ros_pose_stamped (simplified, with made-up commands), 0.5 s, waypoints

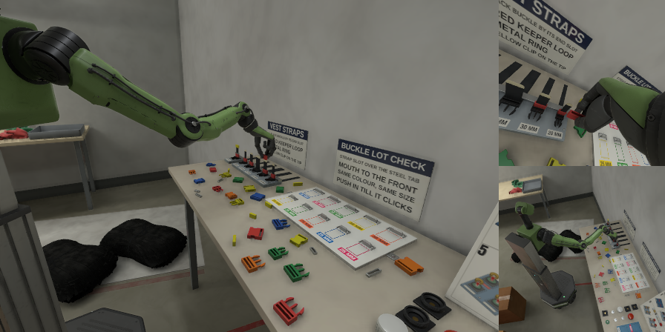R 580 -577 144, 1 -6 -100, 46 -89 6, 5, tips 15 36 124, 24 54 126, 6 57 125, -10 43 55. Base. Camera -440 -745 439, 92 22 -32, 23 -97 1
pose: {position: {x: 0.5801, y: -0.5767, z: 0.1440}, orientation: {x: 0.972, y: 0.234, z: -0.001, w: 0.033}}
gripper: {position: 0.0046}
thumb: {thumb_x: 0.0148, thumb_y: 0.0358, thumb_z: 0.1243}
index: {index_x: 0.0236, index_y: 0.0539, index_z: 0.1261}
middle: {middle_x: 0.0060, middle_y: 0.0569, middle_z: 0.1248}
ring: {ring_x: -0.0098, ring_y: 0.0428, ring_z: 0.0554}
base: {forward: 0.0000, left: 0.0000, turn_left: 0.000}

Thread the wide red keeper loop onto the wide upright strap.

pose: {position: {x: 0.5873, y: -0.5760, z: 0.1374}, orientation: {x: 0.972, y: 0.234, z: -0.009, w: 0.032}}
gripper: {position: 0.0000}
thumb: {thumb_x: 0.0169, thumb_y: 0.0511, thumb_z: 0.1186}
index: {index_x: 0.0213, index_y: 0.0439, index_z: 0.1222}
middle: {middle_x: 0.0061, middle_y: 0.0519, middle_z: 0.1223}
ring: {ring_x: -0.0098, ring_y: 0.0420, ring_z: 0.0559}
base: {forward: 0.0919, left: 0.0042, turn_left: 0.092}
